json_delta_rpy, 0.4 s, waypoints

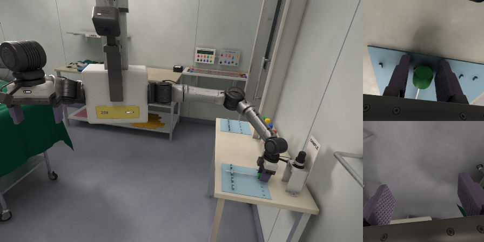R 485 -182 1184, 0 0 -100, 0 -100 0, 94. L 405 685 821, -4 -8 -100, 94 -34 -1, 40. Base. Camera 1099 101 1464, -88 20 -43, 19 98 7

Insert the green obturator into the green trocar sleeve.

{"right": {"position": {"x": 0.0, "y": 0.1, "z": 0.0}}, "left": {"position": {"x": 0.5, "y": -0.2, "z": 0.4}, "rotation": {"roll": 0.0, "pitch": -0.1, "yaw": 0.0}, "grip": 0.00}}
